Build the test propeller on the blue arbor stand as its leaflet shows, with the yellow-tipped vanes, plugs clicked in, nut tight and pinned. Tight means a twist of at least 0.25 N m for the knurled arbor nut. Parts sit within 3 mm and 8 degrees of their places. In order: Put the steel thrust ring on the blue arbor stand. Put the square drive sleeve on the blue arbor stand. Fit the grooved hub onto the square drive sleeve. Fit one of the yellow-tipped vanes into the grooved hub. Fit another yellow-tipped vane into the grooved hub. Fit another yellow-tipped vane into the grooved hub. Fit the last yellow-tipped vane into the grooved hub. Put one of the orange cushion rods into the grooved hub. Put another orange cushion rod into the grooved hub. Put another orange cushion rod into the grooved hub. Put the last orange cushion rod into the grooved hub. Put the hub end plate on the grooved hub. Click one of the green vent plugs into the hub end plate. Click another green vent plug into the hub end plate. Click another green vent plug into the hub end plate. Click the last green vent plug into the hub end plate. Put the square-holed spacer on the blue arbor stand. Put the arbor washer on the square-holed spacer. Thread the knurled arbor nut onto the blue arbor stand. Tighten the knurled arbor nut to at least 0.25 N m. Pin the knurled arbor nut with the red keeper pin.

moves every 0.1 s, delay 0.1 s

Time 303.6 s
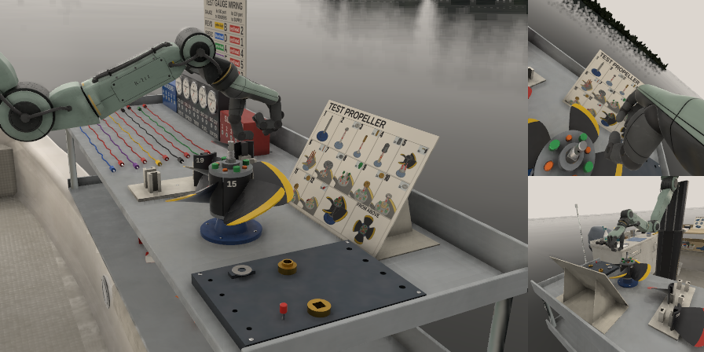C519 R504589567512599507589486543012t522535628i523577630m508552589r486548579e392564519

B545500499
B536500500
B524500500
B510500500
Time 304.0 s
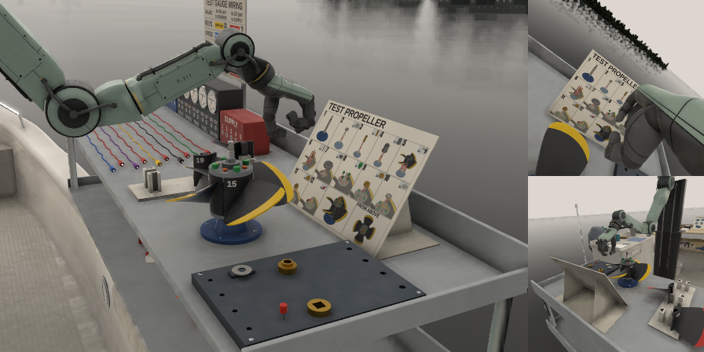C519 R521590575512599507589486543012t522535628i523577630m508552589r486548579e410564527

hold
hold
hold
hold
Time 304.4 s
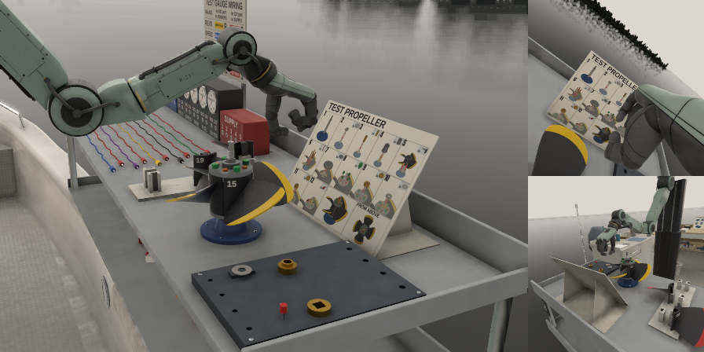C519 R521589575512599507589486543012t522535628i523577630m508552589r486548579e412564528

hold
hold
hold
hold
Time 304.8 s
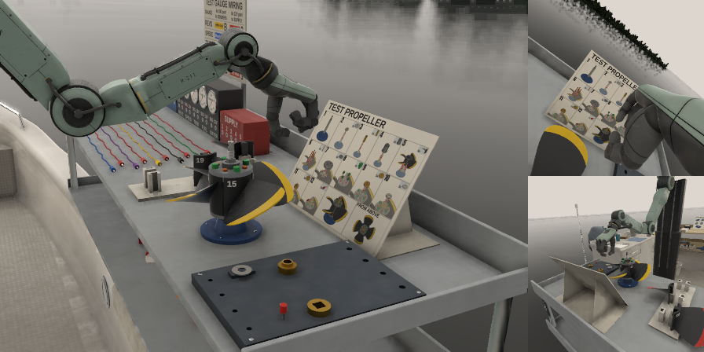C519 R522590575512599507589486543012t522535628i523577630m508552589r486548579e412564528

Rt501500502i500502503m500500501
Rt501492510i498511512m499501511
Rt501479519i501528520m498511537
Rt499463518i503540515m499544555
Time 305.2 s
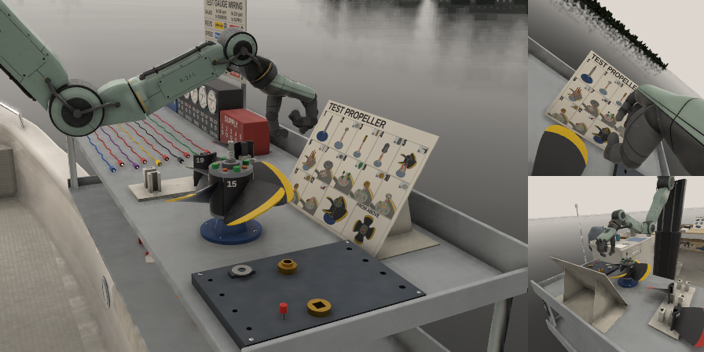C519 R522589575512599507589486543020t523530635i522585639m508552596r486548579e412564528

Rt500462509i507531506m501563547
Rt497474501i507514500m502554522
Rt497488498i505507499m502535504
hold
